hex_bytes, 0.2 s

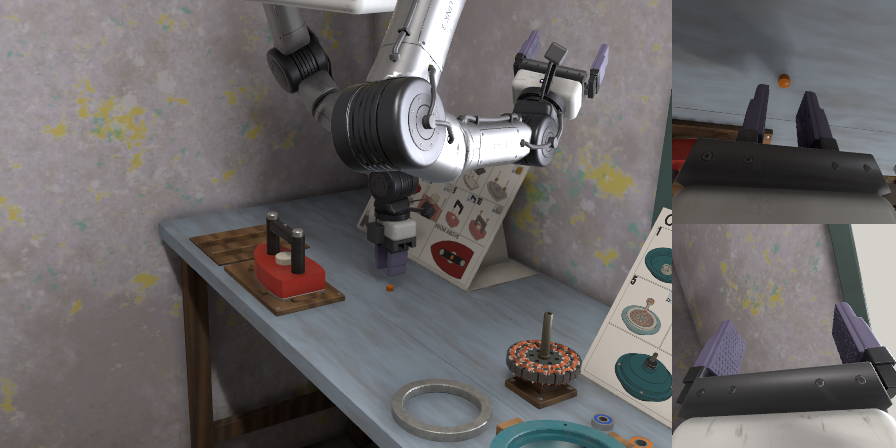R 347 182 1262, 45 -62 64, 86 12 -49, 94. L 115 642 1529, 0 100 0, 50 0 -87, 32. Base. Camera 696, 0 34 94, 100 -1 0

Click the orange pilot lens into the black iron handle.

800800800800800800000811804831800800800A97800800800
